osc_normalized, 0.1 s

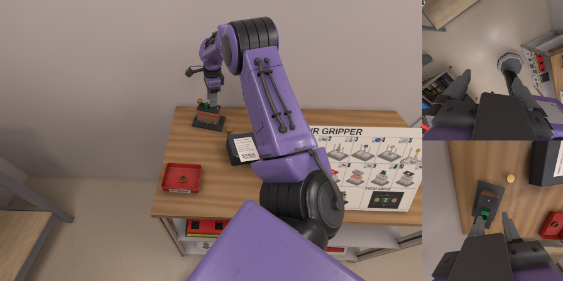R 524 -576 157, 0 0 -100, -79 61 0, 42. L 403 427 509, 0 0 -100, 0 -100 0, 94. Base. Head -50 49. Camera 99 -59 670, 42 -50 -76, -77 -64 0

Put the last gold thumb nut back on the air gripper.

[-0.100, -0.011, -0.041, -0.001, 0.007, 0.316, 0.11, 0.000, 0.000, 0.000, 0.000, 0.000, 0.000, -1.00, 0.000, 0.000, 0.000, 0.000, 0.000]
